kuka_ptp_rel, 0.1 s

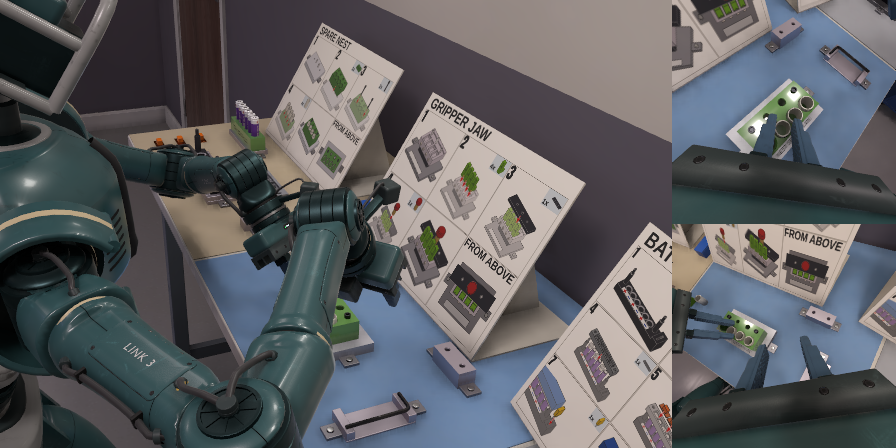R joints 98 73 -84 131 -93 62 21, 430 -196 157, 48 39 -78, 64 -77 1, 45. L joints 59 27 -64 122 -128 75 26, 415 -39 66, 36 -55 -75, -84 -54 0, 22. Torso joints 363. Base. Camera 39 -939 692, 36 81 -46, 92 -40 3

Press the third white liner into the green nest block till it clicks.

L: PTP_REL {A1 -0.26, A2 0.12, A3 -0.15, A4 0.06, A5 -0.28, A6 -0.21, A7 -0.02}
L: GRIP(0.0)
